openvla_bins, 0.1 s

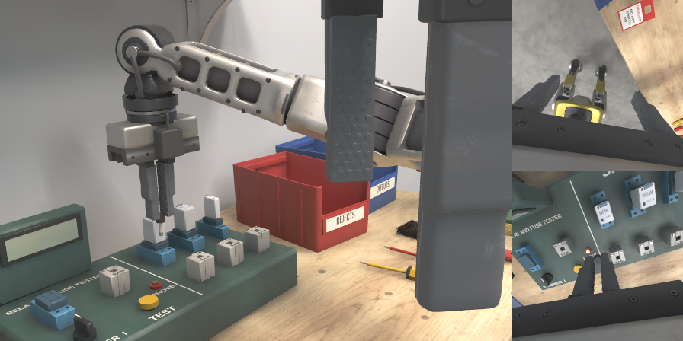R -129 51 761, 3 97 26, 74 -20 64, 11. L 49 8 207, 3 96 26, -8 -26 96, 110. Camera 412, -3 -96 -26

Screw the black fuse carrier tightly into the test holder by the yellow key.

118 133 122 128 128 128 23 128 128 128 128 128 128 255
